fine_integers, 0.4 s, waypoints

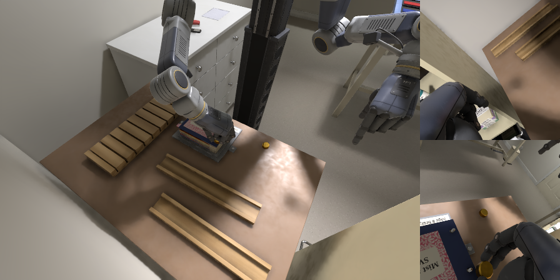R 431 163 88, 0 0 -100, -65 76 0, 17, tips 16 31 124, 24 65 125, 6 63 125, -10 43 56, -22 42 51. L 230 470 190, 0 0 -100, -99 -11 0, 63, tips 15 7 124, 15 -99 126, 6 -44 74, -10 -40 66, -21 -39 59. Base. Camera 742 383 571, -48 -38 -79, -63 77 1
43119,16315,8757,-10939,29402,3,1736,1556,3149,12414,2416,6463,12529,602,6307,12527,-1043,4306,5566,-2215,4217,5056,23012,47024,18984,23329,-20985,46,6279,1518,651,12438,1481,-9905,12578,619,-4351,7388,-952,-3996,6591,-2141,-3915,5929,0,0,0

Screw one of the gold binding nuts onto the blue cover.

42815,15985,8492,-10924,29411,-16,271,1643,4264,12075,2268,6038,12412,590,5752,12333,-1065,4334,5558,-2145,4130,5101,23008,47042,18974,23332,-20988,60,6289,1530,643,12441,1479,-10014,12575,620,-4352,7399,-958,-4047,6545,-2160,-3890,5909,3,2,0
